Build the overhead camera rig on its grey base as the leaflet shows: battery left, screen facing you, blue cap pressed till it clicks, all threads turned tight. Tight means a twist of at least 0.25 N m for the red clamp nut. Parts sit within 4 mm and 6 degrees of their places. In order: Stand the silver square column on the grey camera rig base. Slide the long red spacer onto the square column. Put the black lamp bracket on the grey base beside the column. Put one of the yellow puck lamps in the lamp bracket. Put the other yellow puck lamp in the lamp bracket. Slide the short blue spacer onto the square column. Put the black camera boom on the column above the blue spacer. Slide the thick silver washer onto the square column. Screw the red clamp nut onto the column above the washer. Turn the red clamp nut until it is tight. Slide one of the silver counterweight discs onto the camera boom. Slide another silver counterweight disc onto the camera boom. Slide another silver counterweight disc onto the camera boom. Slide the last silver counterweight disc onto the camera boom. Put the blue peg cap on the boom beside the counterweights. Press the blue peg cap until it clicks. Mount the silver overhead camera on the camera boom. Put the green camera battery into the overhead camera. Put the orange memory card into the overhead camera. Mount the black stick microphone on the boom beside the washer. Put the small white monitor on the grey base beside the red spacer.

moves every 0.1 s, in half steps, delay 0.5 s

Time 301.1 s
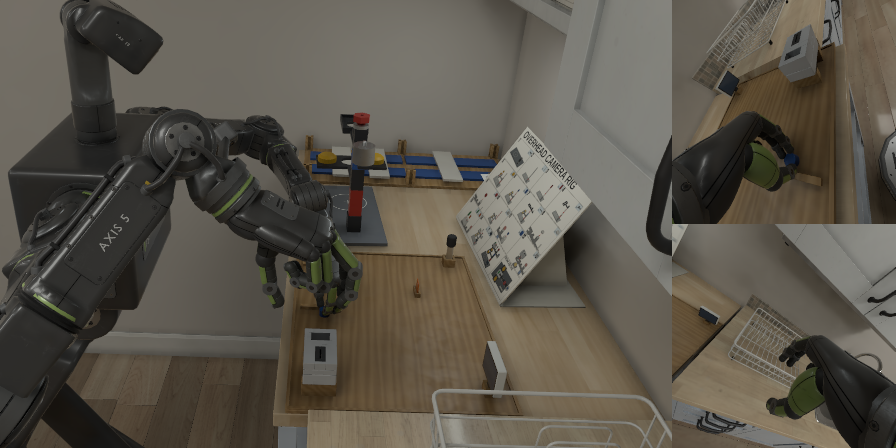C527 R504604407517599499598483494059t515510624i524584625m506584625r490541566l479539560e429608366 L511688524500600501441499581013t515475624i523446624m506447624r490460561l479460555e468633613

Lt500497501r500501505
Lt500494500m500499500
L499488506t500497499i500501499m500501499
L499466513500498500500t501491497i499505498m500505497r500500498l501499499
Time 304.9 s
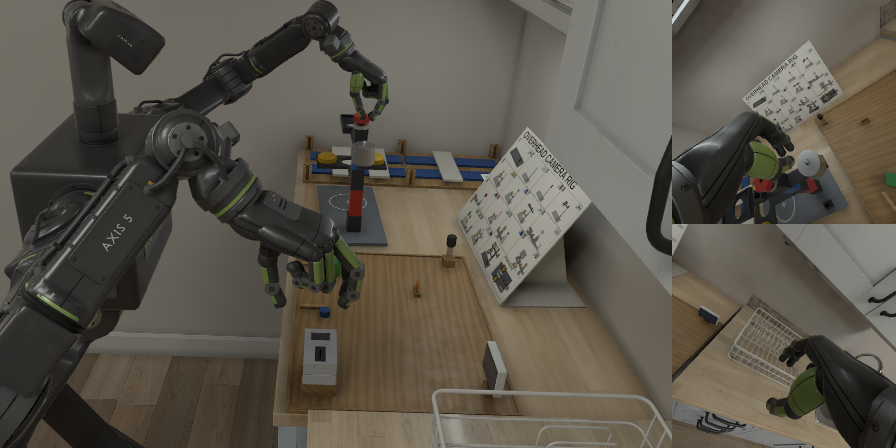C527 R504604407517599499598483494059t515510624i524584625m506584625r490541566l479539560e429608366 L527610597504600499400504493004t515463624i524444625m506444625r490460566l478461560e447605628

hold
hold
hold
L495496493
L492492477500502500500
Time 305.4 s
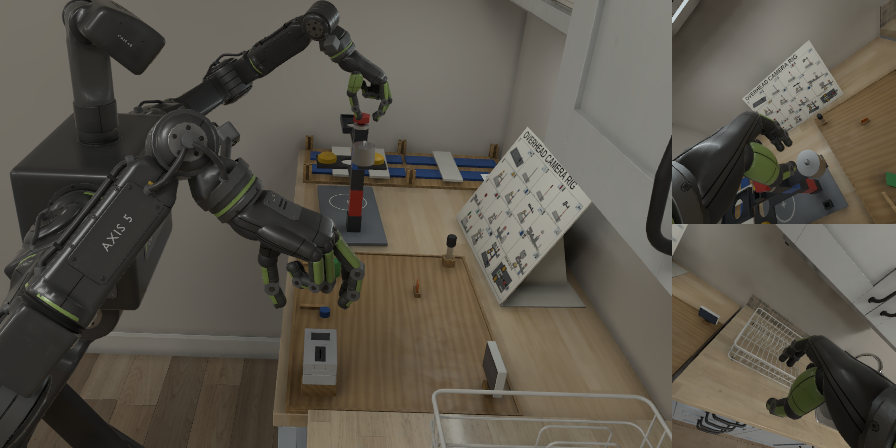C527 R504604407517599499598483494059t515510624i524584625m506584625r490541566l479539560e429608366 L527610597504600499400504493027t515474624i524432625m506431625r490460566l478461560e447605628

L488500456500506500500
L483524436500512500500
L480548422500518500500e496506503
L478558421500522500500
L479560424499526502500
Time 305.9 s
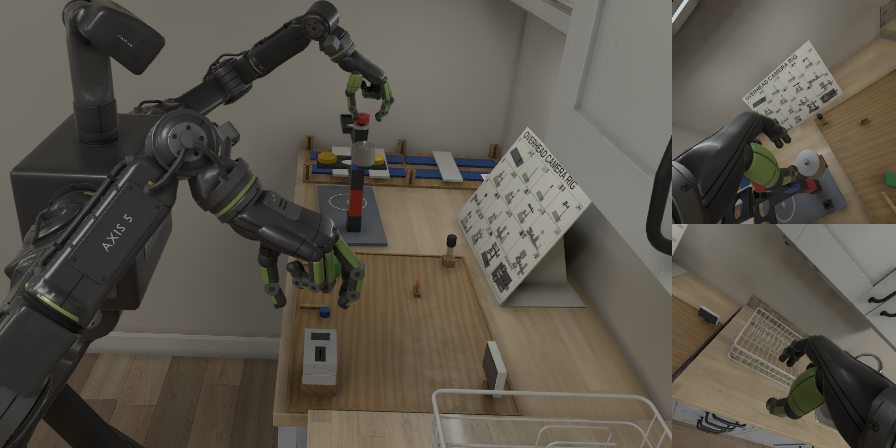C527 R504604407517599499598483494059t515510624i524584625m506584625r490541566l479539560e429608366 L527610597504600499400504493035t515478624i524428625m506428625r490460566l478461560e447605628

L479564426499528502500
L479566426499528502500
L479566426499528502500
L480566425500530500500
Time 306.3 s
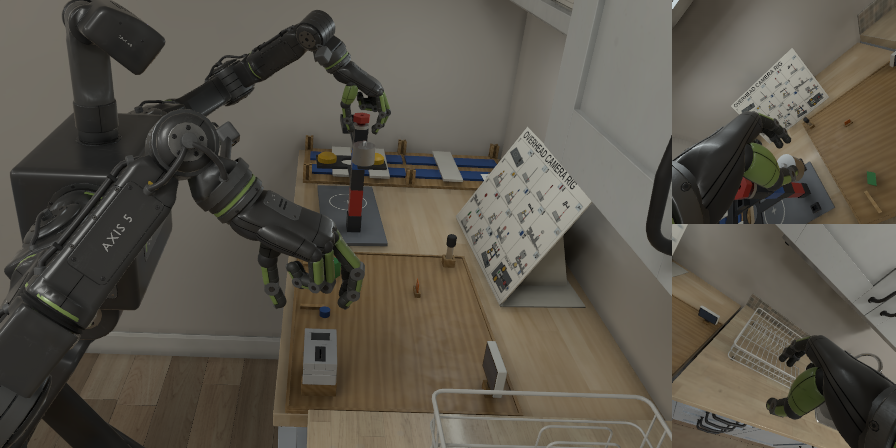C527 R504604407517599499598483494059t515510624i524584625m506584625r490541566l479539560e429608366 L524615584504600499400504502035t515478624i524428625m506428625r490460566l478461560e448606627

L481566427500530500500
L480568429499530502500
L481568432499530502500
L481570432500530500500e530520483
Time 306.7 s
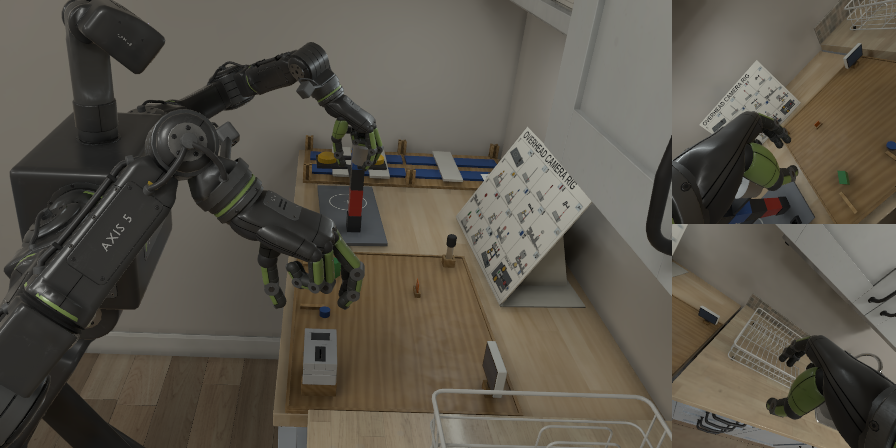C527 R504604407517599499598483494059t515510624i524584625m506584625r490541566l479539560e429608366 L520631565502600499403502524035t515478624i524428625m506428625r490460566l478461560e450610627

L481572432500528500500
L483572433500526500500
L483574436500524500500
L482572442500522500500
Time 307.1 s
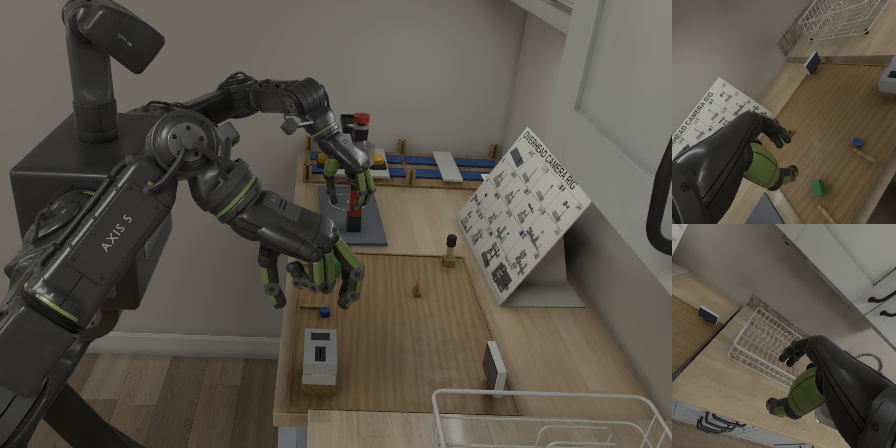C527 R504604407517599499598483494059t515510624i524584625m506584625r490541566l479539560e429608366 L517644551501600499410501543035t515478624i524428625m506428625r490460566l478461560e454614625

L485570450500516500500
L488564464500510500500
L492554482498506499500
L496536495
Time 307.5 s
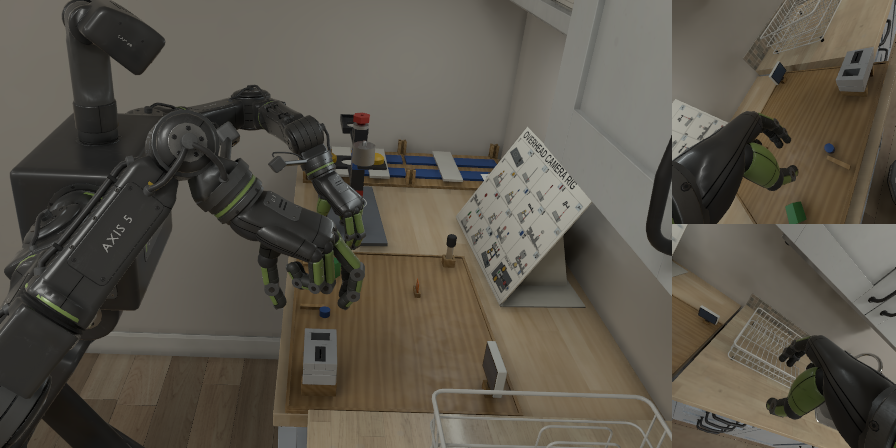C527 R504604407517599499598483494059t515510624i524584625m506584625r490541566l479539560e429608366 L513663534500600500422500563035t515478624i524428625m506428625r490460566l478461560e464622618

L497516501
hold
hold
hold
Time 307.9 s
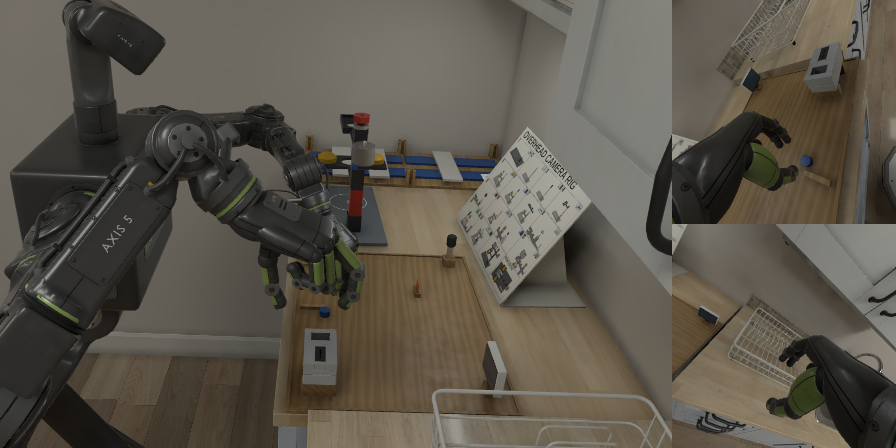C527 R504604406517599499598483494059t515510624i524584625m506584625r490541566l479539560e429608366 L510676525499600500429499571035t515478624i524428625m506428625r490460566l478461560e468628614

hold
hold
L500498504
hold
